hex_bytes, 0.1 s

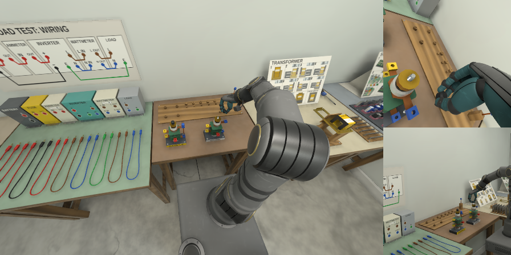R 168 458 468, 1 100 1, -58 0 81, 8, tips 13 27 104, 20 47 105, 5 49 105. Base. Head -10 52. Camera 613, 0 79 62, 100 0 0

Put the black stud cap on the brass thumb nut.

89D7DC7D47FF8047D4FFF800800800800800800800800800800800800800800
